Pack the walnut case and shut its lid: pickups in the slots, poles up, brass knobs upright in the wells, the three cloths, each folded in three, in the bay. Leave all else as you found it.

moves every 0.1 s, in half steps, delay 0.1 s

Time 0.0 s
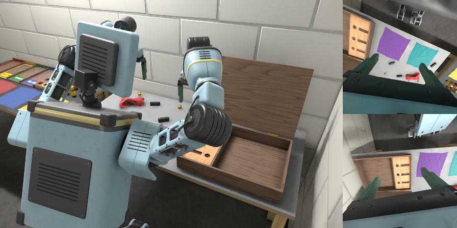C534 R522625454500600500406500533110e521597381 L455619503500600500406500533110e388601517

hold
B501502500
B503506500
B506512500
B509519499
B512525499
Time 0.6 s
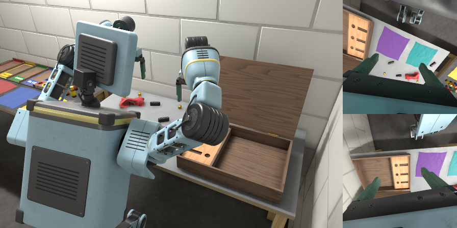C534 R519625457500600500406500533110e518597385 L451619506500600500406500533110e384601521

B514529499
B516532499
B517534499
B518535499
B517535499
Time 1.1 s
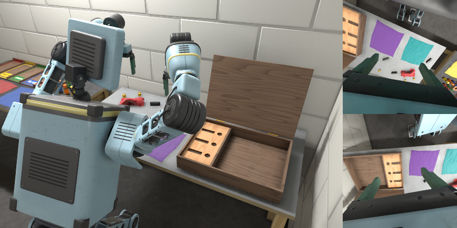C534 R505625471500600500406500533110e504597398 L438619520500600500406500534110e371601535

B516534499
B515530499
B514526499
B511522499
B508517500
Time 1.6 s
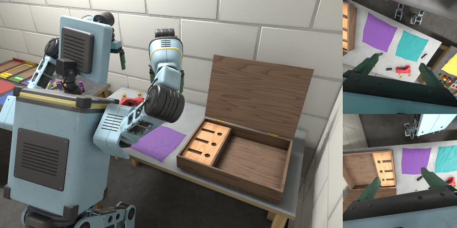C534 R493625483500600500406500534110e491597410 L426619533500600500406500534110e359601548

B505511500
hold
B501501500
B501501500
B501502500
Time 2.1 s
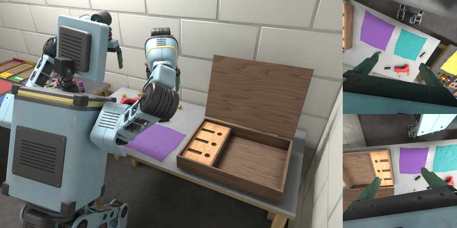C534 R491625485500600500406500534110e489597413 L424619535500600500406500534110e357601550

B501503500
B502504500
B502505499
B502505499
B503506500
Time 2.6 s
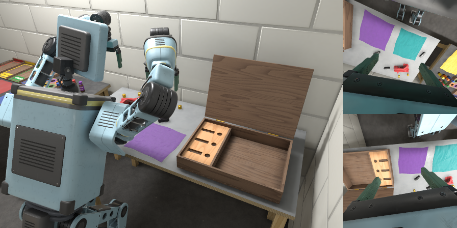C534 R489625487500600500406500534110e487597414 L422619536500600500406500534110e355601552

B504507500
B504507500
B504507500
B504508500
B504509500
